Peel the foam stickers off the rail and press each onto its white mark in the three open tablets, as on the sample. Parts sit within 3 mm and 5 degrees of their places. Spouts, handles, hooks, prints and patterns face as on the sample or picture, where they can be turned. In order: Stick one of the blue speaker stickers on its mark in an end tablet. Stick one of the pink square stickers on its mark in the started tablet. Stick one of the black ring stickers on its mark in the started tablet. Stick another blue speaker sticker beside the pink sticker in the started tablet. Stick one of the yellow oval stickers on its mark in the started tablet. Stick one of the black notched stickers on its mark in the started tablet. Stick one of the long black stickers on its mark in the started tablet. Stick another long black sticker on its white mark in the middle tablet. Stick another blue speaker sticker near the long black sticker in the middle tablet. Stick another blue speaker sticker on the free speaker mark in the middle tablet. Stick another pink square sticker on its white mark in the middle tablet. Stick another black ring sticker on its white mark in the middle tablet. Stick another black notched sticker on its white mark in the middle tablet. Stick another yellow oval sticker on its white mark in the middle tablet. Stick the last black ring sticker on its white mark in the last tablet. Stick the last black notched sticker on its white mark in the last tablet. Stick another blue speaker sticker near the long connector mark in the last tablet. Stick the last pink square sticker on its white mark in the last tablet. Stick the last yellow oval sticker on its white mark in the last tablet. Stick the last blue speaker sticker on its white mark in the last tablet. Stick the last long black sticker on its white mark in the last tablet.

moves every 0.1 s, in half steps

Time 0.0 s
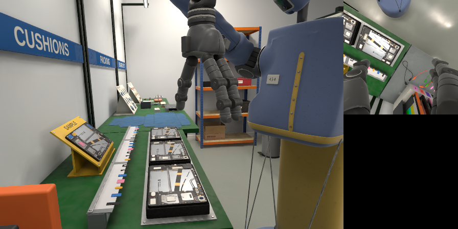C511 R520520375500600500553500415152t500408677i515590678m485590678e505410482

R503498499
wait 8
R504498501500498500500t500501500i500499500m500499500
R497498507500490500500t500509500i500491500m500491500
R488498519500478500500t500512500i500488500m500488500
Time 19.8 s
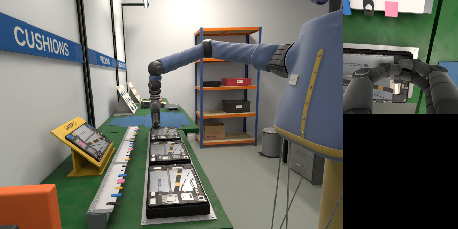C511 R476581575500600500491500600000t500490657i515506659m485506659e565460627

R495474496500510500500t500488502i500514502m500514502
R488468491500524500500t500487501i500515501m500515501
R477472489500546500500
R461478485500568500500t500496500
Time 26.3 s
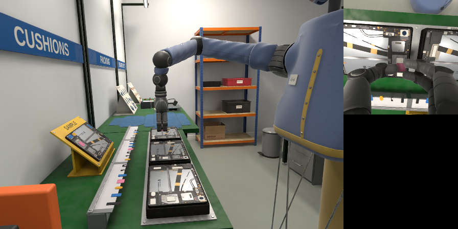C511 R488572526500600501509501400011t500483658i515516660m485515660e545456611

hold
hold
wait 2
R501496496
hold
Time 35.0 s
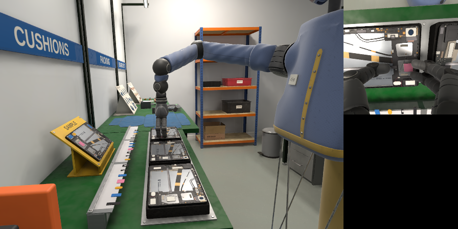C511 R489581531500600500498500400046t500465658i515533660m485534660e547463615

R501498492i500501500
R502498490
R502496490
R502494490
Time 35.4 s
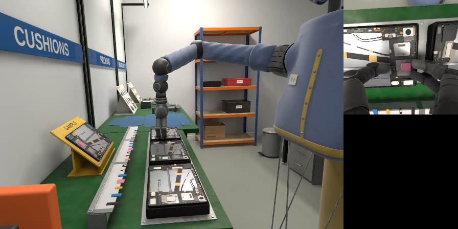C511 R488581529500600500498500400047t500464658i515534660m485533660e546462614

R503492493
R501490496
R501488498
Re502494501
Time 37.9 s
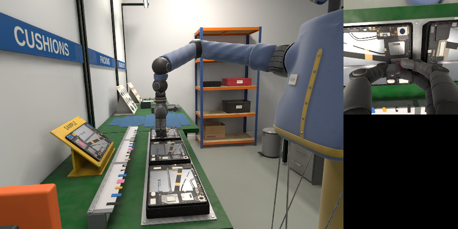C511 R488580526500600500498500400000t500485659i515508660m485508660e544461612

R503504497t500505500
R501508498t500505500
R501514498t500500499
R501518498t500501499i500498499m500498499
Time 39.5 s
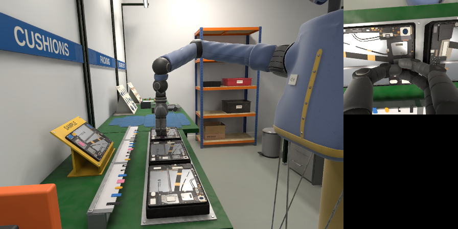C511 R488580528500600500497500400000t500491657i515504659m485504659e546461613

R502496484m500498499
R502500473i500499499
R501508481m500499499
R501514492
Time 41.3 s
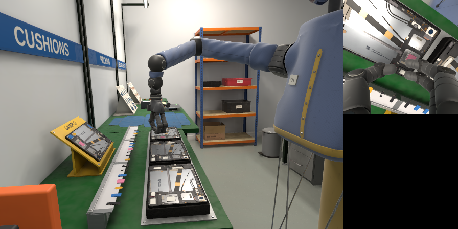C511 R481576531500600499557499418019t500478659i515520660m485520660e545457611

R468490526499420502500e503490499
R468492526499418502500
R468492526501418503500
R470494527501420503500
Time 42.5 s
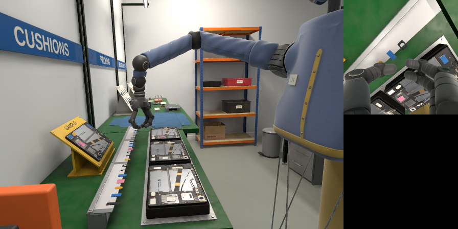C511 R458574549502600499559500581019t500478659i515520660m485520660e542447604

R468498526500416500500
R471498525502422501500e484518492
R475496520502432501500e486540503
R483500515500452500500e487530499
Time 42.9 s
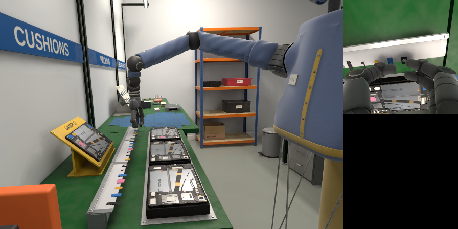C511 R451574555503600500504500600019t500478659i515520660m485520660e539450602

R490500509500472500500
R497496501502488501500
hold
hold
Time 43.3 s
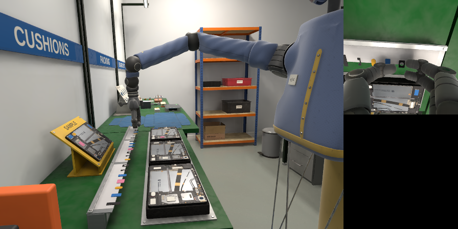C511 R449574556503600501491500600019t500478659i515520660m485520660e539450602

hold
hold
R503498499
R502506501499500502500
R504514501
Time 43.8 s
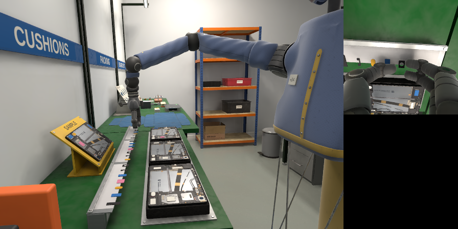C511 R449575557503600500491500600019t500478659i515520660m485520660e539450602

R504516501
R502514501
R501510498
R503504497e495520502
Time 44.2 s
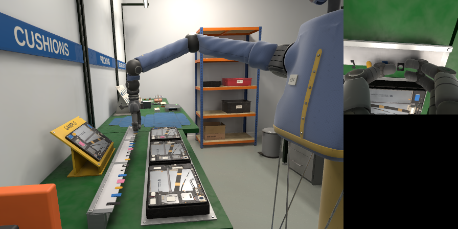C511 R449579557503600500491500600019t500478659i515519660m485520660e538453602

R503502497e496522505
hold
hold
Ri500501501
Rt500504500i500497500m500496500
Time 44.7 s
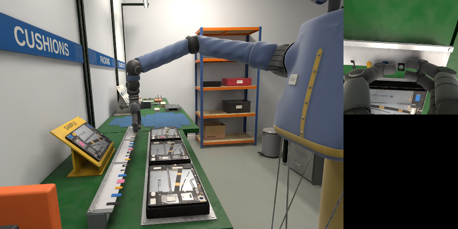C511 R449579557502600500491500600018t500479658i515519659m485520660e538454603

R502500501t500505500i500496500m500495500
Rm500495500
Rt500503501i500496501m500495500
Rt500498501i500496501m500500499
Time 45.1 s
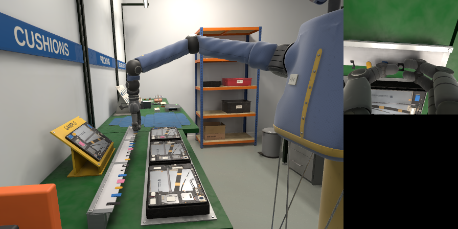C511 R449579557502600500491500600010t500483659i515516660m485515661e538454603

Rt500499500i500501500m500499499
R503500497t500500499i500500499m500498499
R503492497
R506482496t500501500i500499500
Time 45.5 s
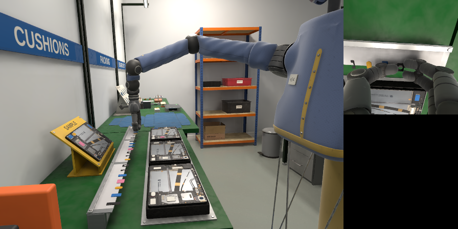C511 R449579557503600500491500600010t500482658i515516659m485515660e539454603

R514476493500508500500m500498499
R527476485500520500500
R552480471500538500500
R575484459500554500500
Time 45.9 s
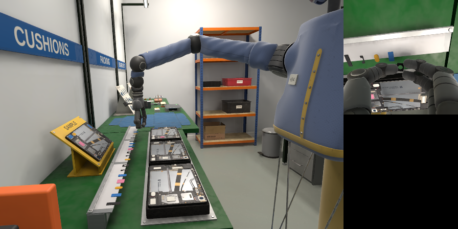C511 R458574553502600500513500599010t500482658i515515659m485515660e542453607

R588486451500564500500
R592488448500568500500
R592492448500568500500
R592494448498568499500
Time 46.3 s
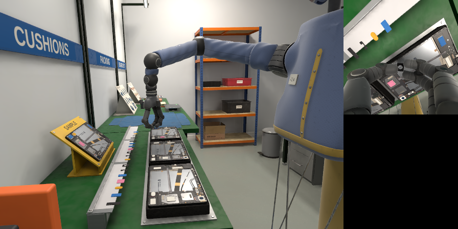C511 R478573542500600499561500580010t500482658i515515659m485515660e550457615

R592494448498568499500
R592496448500568500500
R592496448501566498500e509508510
R586496450499564497500e507498505
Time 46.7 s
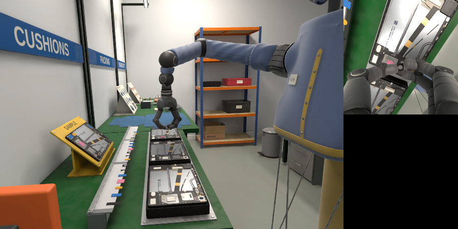C511 R497572531499600500592501539010t500482658i515515659m485515660e553459619

R580496454499560497500e504486500
R562498464499546497500
R537498476501528498500
R518498488501512498500
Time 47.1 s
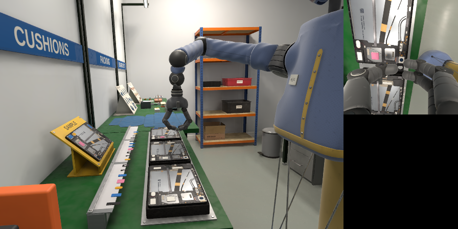C511 R509572525499600500600501510010t500482658i515515659m485515660e553457618

hold
hold
R501510503498500499500
R502522505
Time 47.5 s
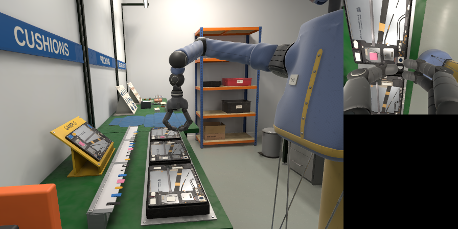C511 R509574525500600500600500509010t500482658i515515659m485515660e553458618

R502528505
R502528505501502498500
R501522503
R502514501
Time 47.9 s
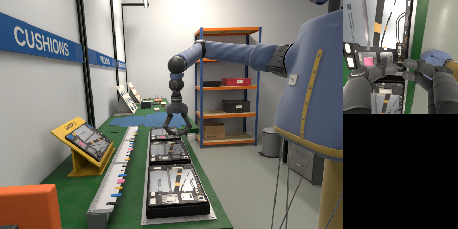C511 R509580526501600500600499509010t500482658i515515659m485515660e552461618

R504510501
R503506499e504502506
hold
hold
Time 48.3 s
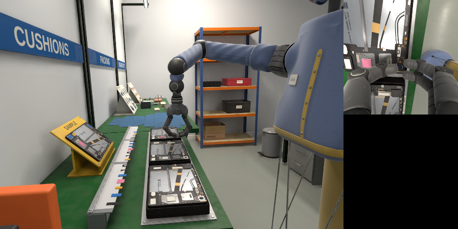C511 R509581526500600499600500509010t500482658i515515659m485515660e552461619

hold
Rm500499500
Rt500499500i500501500m500501500
Rt500497500i500502500m500502500
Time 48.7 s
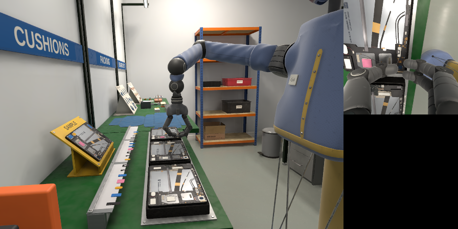C511 R509581526500600499600500509011t500482658i515516659m485515660e552461619

R503498499t500496500i500504500m500504500
Ri500503500
Rt500498500
Rm500502500
Rm500501500
hold
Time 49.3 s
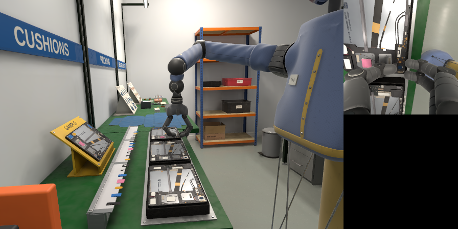C511 R509581526501600500600500509018t500479658i515519659m485519660e552461618

R501496498t500499501
R501492498
R503488499m500501500
R503490497t500501500
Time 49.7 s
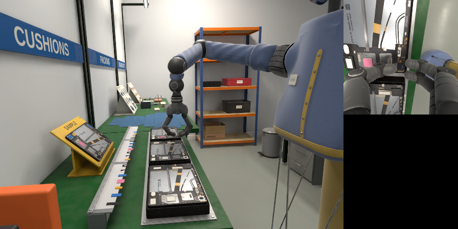C511 R509580527500600500600500509019t500478659i515519659m485520660e552461619

Ri500501500
hold
hold
Rt500505500i500496501m500495500
hold
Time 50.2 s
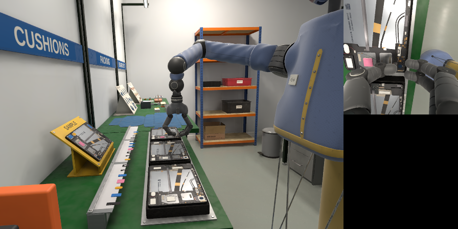C511 R509580526501600500600499509014t500481659i515518660m485518660e552461618

Rt500504500i500495500m500495500
Rt500503500i500495500m500495500
Rt500503500i500495500m500495500
Rt500503500i500495500m500495500
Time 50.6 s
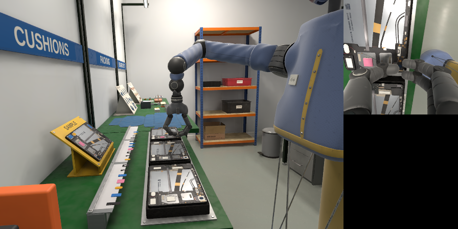C511 R509580526501600500600499509004t500485659i515512660m485512660e552461618

Rt500504500i500495500m500495500
Rt500504500i500495500m500495500
Rt500504500m500497500
Rt500500499i500499499m500499499
R503498499t500501499i500498499m500498499
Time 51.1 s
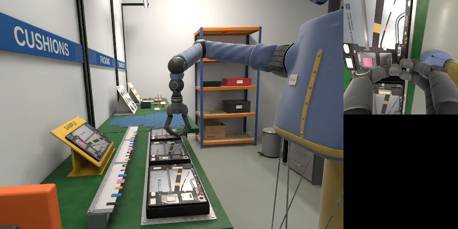C511 R509580526501600500600499509000t500490659i515507660m485507660e552461618

R503500499t500501499
R501504498
R501508498
R503512499
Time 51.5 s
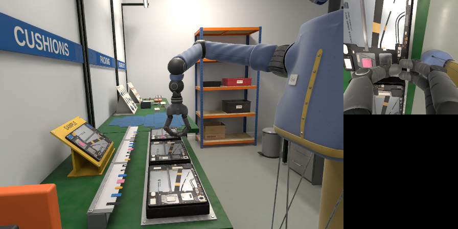C511 R509581526501600500600500509000t500491657i515506659m485506659e552462618

R503516499
R503520499
R503520499
hold
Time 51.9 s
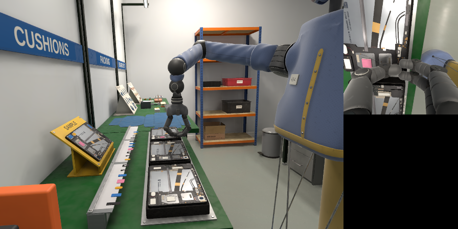C511 R509582526500600500600500509000t500490656i515506658m485506658e552462618

hold
R503500499t500500502i500501502m500501502
R500484500500498500500t500496502i500506502m500506502
R490474504500488500500t500491501i500511501m500511501
R473470509500476500500t500491501i500511501m500511501e504484500
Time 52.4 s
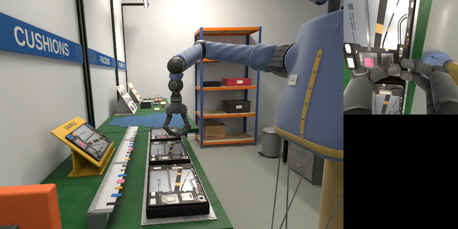C511 R507579527501600499599499513002t500486658i515511660m485511660e553461619

R446474517500456500500e498486495
R423480525500438500500m500504500e494488493
R410488531499432502500e488478482
R408490532499430502500e485472479
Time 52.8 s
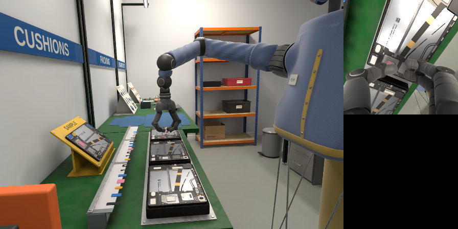C511 R491576532501600499585499552015t500481659i515518661m485518660e551457616

R409490533499428502500e478482474
R409492533499428502500
R408494530500428500500
R408496532500428500500
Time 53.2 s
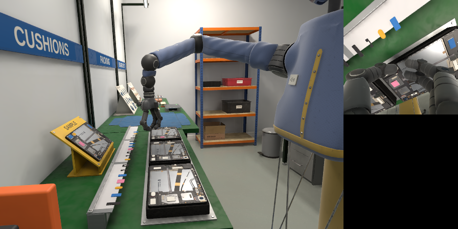C511 R471574540503600498545500589015t500480659i515518661m485519660e545453609

R408496532499426502500e460486454
R415496529501432503500
R438498521501450503500
R465500512501470503500
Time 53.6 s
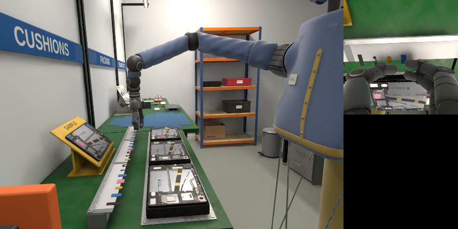C511 R452575546504600499497501600015t500480659i515518661m485519660e537450600

R485498505501486503500
hold
hold
hold
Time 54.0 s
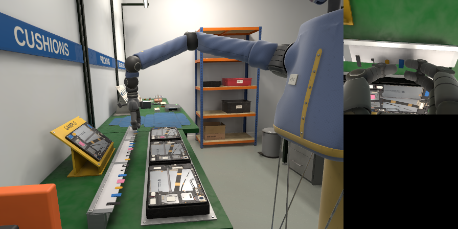C511 R450575547504600500491501600015t500480659i515518661m485519660e536450599

R501504498502500501500
R501512498
R501516498501500503500
R503514499e496524505
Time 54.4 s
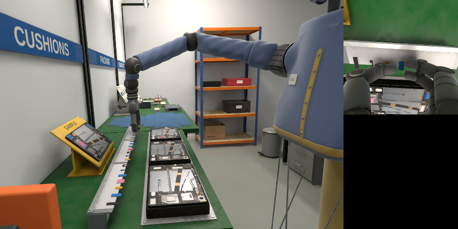C511 R450578547503600501491500600015t500480659i515518661m485519660e535451598

R504510500e495532507
R503506499e492530503
Ri500501500e494516500
hold
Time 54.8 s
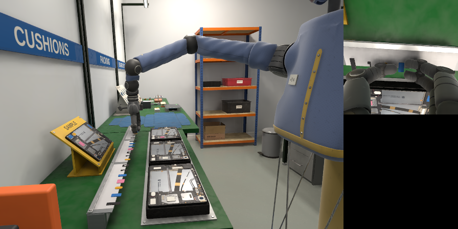C511 R450579547502600501491500600015t500481658i515518660m485519660e535455600

hold
hold
Rt500504501i500496501m500495500
hold
Rt500504500i500496500m500495500
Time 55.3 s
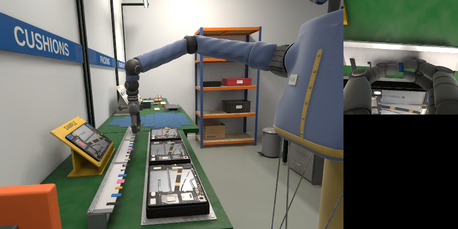C511 R450579547502600501491500600009t500484659i515515660m485515660e535455600

Rt500504500i500501500m500499500
Ri500501500
Rt500499500i500500501m500499499
Rt500499499i500498499m500497498
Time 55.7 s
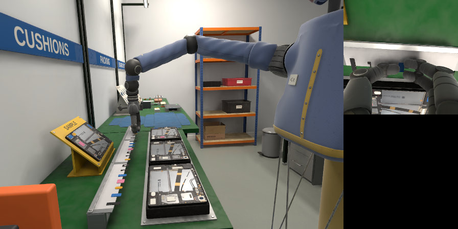C511 R450579547502600501491500600007t500486658i515516660m485515661e535455600

Ri500498500
R503494497m500497499
R503486497t500501500
R507478494500506500500
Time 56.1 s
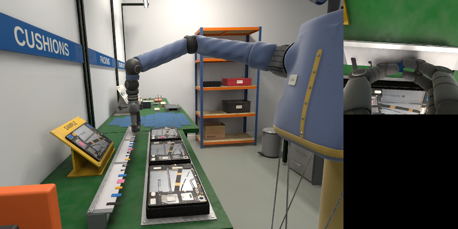C511 R450578547502600501492500600007t500485658i515514660m485514660e536454600

R513474490500516500500
R523476479500534500500
R537482465500558500500
R545486458500572500500e509528521
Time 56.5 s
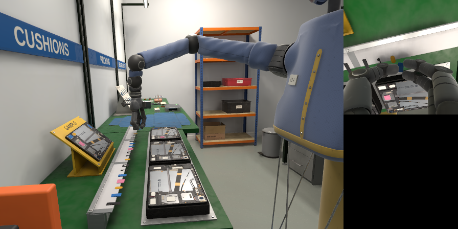C511 R456574542502600500525500597007t500485658i515514660m485514660e538454602

R546488454499576502500
R548492455499578502500
R546492454500576500500
R546494456500576500500
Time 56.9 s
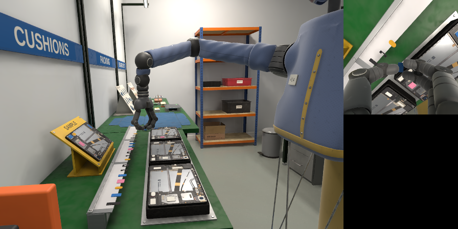C511 R466572532500600500575500566007t500485658i515514660m485514660e540459606

R546494456500576500500e499508502
R547496458500576500500e495506496
R542496459500568500500e495504496
R531496469501550498500e495490491
